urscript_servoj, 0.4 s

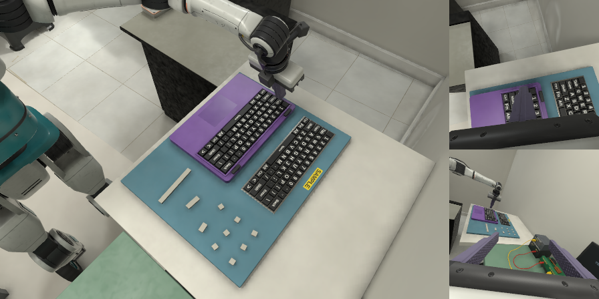R joints 6 29 28 129 -85 80 -49, 432 -205 1117, 54 82 -19, 83 -48 29, 128. L joints 71 63 -69 66 -119 89 86, 511 610 912, 3 34 -94, 100 -9 0, 0. Torso joints 380. Base. Camera 747 79 1559, -33 39 -86, 79 62 -2
servoj([0.1024, 0.4983, 0.4839, 2.2438, -1.4764, 1.4022, -0.8620]) # right
rq_move(0) # right
servoj([1.2385, 1.0960, -1.2046, 1.1433, -2.0820, 1.5454, 1.5042]) # left
rq_move(255) # left
set_torso([0.380])
set_base([0.000, 0.000, 0.0000])

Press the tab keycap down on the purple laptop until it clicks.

servoj([1.2331, 1.2979, -1.1726, 1.4086, -2.0036, 1.5350, 1.3063]) # left
rq_move(165) # left
set_base([0.000, 0.000, 0.0001])
